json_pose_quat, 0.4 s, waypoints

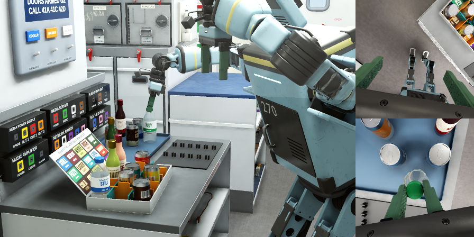R 355 -648 156, 25 -6 -97, -25 -97 0, 29. L 401 163 435, 0 0 -100, 0 -100 0, 110. Base. Camera 916 1370 639, -31 -92 -25, -95 32 0
{"right": {"position": [0.355, -0.648, 0.156], "rotation": [0.014, 0.984, -0.125, 0.128], "gripper": 0.029}, "left": {"position": [0.401, 0.163, 0.435], "rotation": [0.002, 1.000, 0.001, 0.002], "gripper": 0.110}, "base": [0.000, 0.000, 0.000]}

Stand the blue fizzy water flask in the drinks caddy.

{"right": {"position": [0.354, -0.647, 0.190], "gripper": 0.024}}
